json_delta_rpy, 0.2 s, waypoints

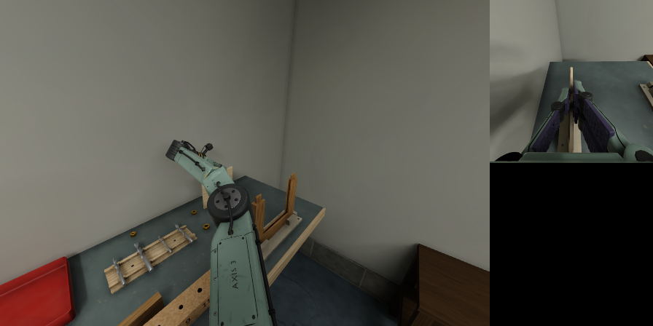R 990 181 1035, 65 -50 -58, -62 -78 -2, 5. Base. Camera 249 8 1372, 93 8 -37, 8 -100 0

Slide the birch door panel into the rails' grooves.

{"arm": {"position": {"x": -0.9, "y": -1.1, "z": 24.0}, "rotation": {"roll": -0.2, "pitch": -0.3, "yaw": 0.1}, "grip": 0.00}, "base": {"forward": -0.4, "left": -0.5, "turn_left": 0.0}}
